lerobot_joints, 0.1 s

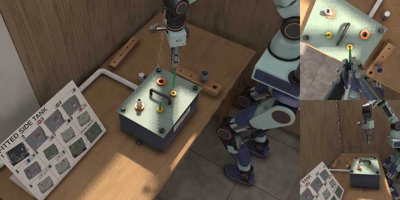R joints -14 33 48 92 -26 69 22, 368 373 354, -2 -3 -100, 72 -70 0, 7. Torso joints 339. Base. Camera -113 1239 1324, 36 -52 -78, -82 -57 -1
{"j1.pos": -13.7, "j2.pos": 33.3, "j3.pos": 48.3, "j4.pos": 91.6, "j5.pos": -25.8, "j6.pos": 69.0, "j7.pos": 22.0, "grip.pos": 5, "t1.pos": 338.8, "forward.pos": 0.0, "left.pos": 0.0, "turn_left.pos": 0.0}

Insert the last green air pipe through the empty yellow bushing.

{"j1.pos": -14.4, "j2.pos": 34.9, "j3.pos": 47.0, "j4.pos": 93.6, "j5.pos": -27.1, "j6.pos": 65.6, "j7.pos": 22.8, "grip.pos": 0, "t1.pos": 338.9, "forward.pos": 0.0, "left.pos": -0.1, "turn_left.pos": 0.0}
